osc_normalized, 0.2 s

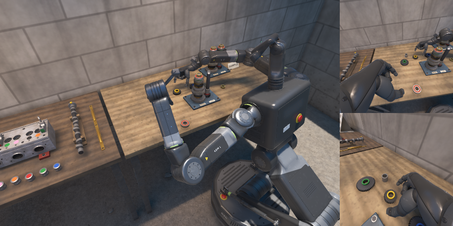R 625 120 77, -15 47 -87, 96 29 0, 49, tips 15 3 125, 15 90 126, 6 43 74, -10 40 66, -22 39 60. L 349 415 254, 0 -50 -87, -100 0 0, 26, tips 15 -18 125, 15 -75 125, 7 -43 74, -10 -40 66, -22 -39 59. Base. Camera -269 820 842, 62 -41 -67, -59 -80 -5

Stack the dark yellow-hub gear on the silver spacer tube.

[0.038, 0.089, -0.159, 0.009, 0.001, 0.030, -0.03, 0.000, 0.000, 0.000, 0.000, 0.000, 0.000, 0.000, 0.000, 0.000, 0.000, 0.000, 0.000, 0.000, 0.000, 0.000, 0.000, 0.000, 0.000, 0.000, 0.000, 0.000, 0.46, 0.000, 0.000, 0.000, 0.000, 0.000, 0.000, 0.000, 0.000, 0.000, 0.000, 0.000, 0.000, 0.000, 0.000, 0.000, 0.000, 0.000, 0.000]
